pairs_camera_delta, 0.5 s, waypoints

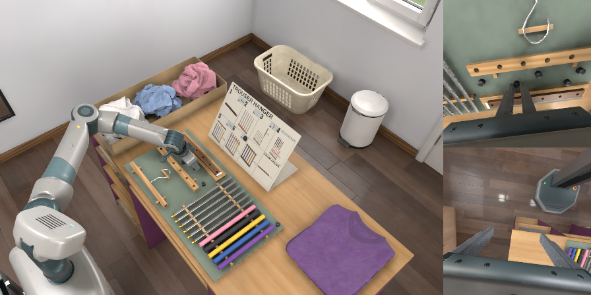R 119 590 976, 0 63 78, -62 -61 49, 128. L -118 83 1742, 27 42 87, -62 -61 49, 17. Base. Camera 1442, 0 -63 -78

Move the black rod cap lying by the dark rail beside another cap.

R: position x=+0 y=+0 z=+0 rotation rx=+0.1 ry=+0.0 rz=+0.0 | L: position x=+0 y=+1 z=+2 rotation rx=+0.1 ry=+0.0 rz=+0.0 grip=+11 | base forward=+0 left=+0 turn_left=+0.0
